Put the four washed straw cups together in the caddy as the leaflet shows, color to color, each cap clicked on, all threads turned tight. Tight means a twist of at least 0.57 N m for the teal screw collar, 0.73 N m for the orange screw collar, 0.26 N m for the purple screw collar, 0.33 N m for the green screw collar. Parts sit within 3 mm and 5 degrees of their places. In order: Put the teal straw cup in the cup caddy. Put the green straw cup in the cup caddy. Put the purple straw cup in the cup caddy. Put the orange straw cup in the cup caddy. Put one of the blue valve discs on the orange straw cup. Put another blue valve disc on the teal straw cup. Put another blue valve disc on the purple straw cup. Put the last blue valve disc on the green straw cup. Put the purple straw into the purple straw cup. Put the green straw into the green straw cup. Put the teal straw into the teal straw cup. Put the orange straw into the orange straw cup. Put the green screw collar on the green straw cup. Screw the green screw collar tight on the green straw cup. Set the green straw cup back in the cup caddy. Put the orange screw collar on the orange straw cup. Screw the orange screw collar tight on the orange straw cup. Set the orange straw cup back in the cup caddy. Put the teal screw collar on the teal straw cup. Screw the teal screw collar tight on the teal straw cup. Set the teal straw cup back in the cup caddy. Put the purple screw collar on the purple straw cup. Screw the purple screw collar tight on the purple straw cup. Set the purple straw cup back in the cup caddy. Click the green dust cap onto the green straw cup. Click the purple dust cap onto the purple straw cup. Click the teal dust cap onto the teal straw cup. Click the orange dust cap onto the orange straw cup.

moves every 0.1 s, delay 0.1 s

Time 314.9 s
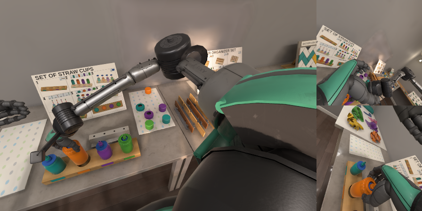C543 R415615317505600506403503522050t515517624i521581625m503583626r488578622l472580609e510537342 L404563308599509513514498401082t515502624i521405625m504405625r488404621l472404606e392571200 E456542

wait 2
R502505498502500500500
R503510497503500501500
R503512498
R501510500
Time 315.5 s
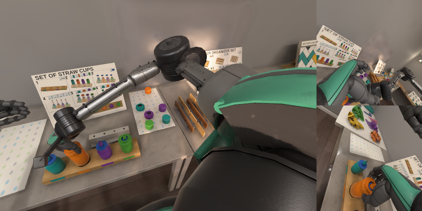C543 R416618316504600509403502522050t515517624i521581625m503583626r488578622l472580609e510539342 L404563308599509513514498401082t515502624i521405625m504405625r488404621l472404606e392571200 E456542

R500509501
R500507501
hold
hold
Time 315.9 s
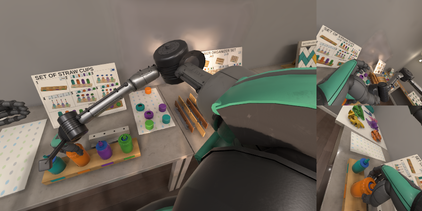C543 R416621316504600509403502522050t515517624i521581625m503583626r488578622l472580609e510541342 L404563308599509513514498401082t515502624i521405625m504405625r488404621l472404606e392571200 E456542

hold
hold
R500500500
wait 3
R500504499
R500509499
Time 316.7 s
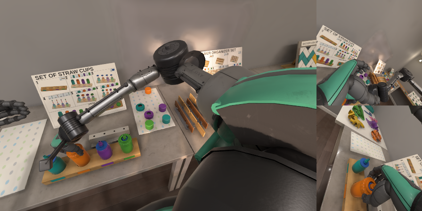C543 R416622316504600509403502522050t515517624i521581625m503583626r488578622l472580609e509542341 L404563308599509513514498401082t515502624i521405625m504405625r488404621l472404606e392571200 E456542

R501511500
R500509500
hold
R501502500
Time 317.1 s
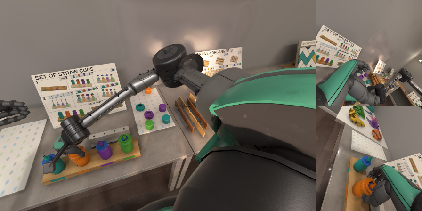C543 R416625316504600509403502522050t514517624i521581625m503583625r488578622l472580609e509544341 L404563308599509513514498401082t515502624i521405625m504405625r488404621l472404606e392571200 E456542

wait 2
Rt501516498i499493500m501494499r500497499
Rt500506500i500498500m500498500r500499500
Rt500499500i500501500m500501500r500501500l500501500
Ri500501500m500502500r500502500l500502500
Rt500499500i500502500m500502500r500502500l500503500
